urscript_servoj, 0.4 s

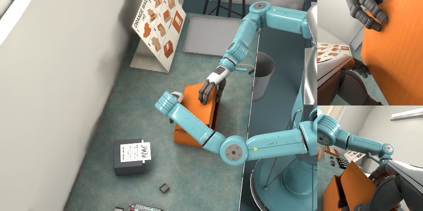R joints 82 35 -79 117 41 -32 51, 493 62 936, 12 56 -82, 57 63 52, 62, tips 17 9 125, 22 87 126, 4 85 125. L joints 80 18 -47 58 84 -85 -66, 630 102 874, 10 -3 -99, 6 100 -2, 79, tips 15 0 125, 21 -93 126, 4 -94 125. Torso joints 205. Base. Camera 429 959 2114, 18 -57 -80, -97 -24 -5
servoj([1.4366, 0.6073, -1.3868, 2.0491, 0.7094, -0.5568, 0.8918]) # right
rq_move(90) # right
set_thumb([0.017, 0.009, 0.125]) # right
set_index([0.022, 0.087, 0.126]) # right
set_middle([0.004, 0.085, 0.125]) # right
servoj([1.4011, 0.3088, -0.8154, 1.0165, 1.4682, -1.4810, -1.1490]) # left
rq_move(46) # left
set_thumb([0.015, 0.000, 0.125]) # left
set_index([0.021, -0.093, 0.126]) # left
set_middle([0.004, -0.094, 0.125]) # left
set_torso([0.205])
set_base([0.000, 0.000, 0.0000])

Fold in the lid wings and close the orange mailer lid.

servoj([1.5022, 0.5526, -1.4206, 2.0374, 0.8298, -0.7344, 0.9818]) # right
rq_move(89) # right
set_thumb([0.015, 0.009, 0.125]) # right
set_index([0.021, 0.087, 0.126]) # right
set_middle([0.004, 0.086, 0.125]) # right
servoj([1.3993, 0.3072, -0.8163, 1.0122, 1.4684, -1.4799, -1.1543]) # left
rq_move(45) # left
set_index([0.022, -0.094, 0.125]) # left
set_middle([0.005, -0.094, 0.125]) # left
set_torso([0.206])
